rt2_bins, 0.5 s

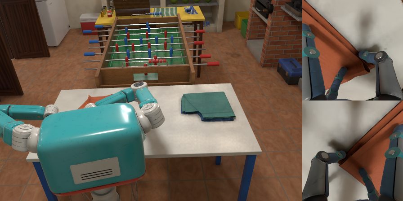R 284 -10 15, 11 -2 -99, 98 -18 11, 43, tips 0 -28 123, 93 0 112, 0 28 123, -96 0 108. L 324 199 15, 10 -2 -99, -98 19 -10, 40, tips 0 26 123, 94 0 111, 0 -27 123, -94 0 111. Base. Camera -931 -96 1055, 81 -15 -56, -21 -98 -5

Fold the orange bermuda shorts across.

0 128 128 128 128 128 128 195 128 132 128 128 128 128 128 124 128 128 128 128 128 128 128 128 128 128 210 128 122 128 128 128 128 128 133 128 128 128 128 128 128 128
